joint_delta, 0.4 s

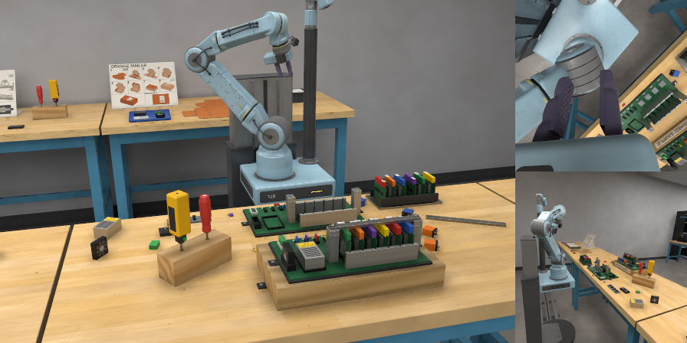R joints -60 -52 -2 126 -23 114 60, 47 62 398, -14 33 -93, 62 77 18, 31. Torso joints 519. Base. Camera 1901 -507 686, -92 22 -33, 24 97 -2

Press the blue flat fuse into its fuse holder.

R619609352572560341576500
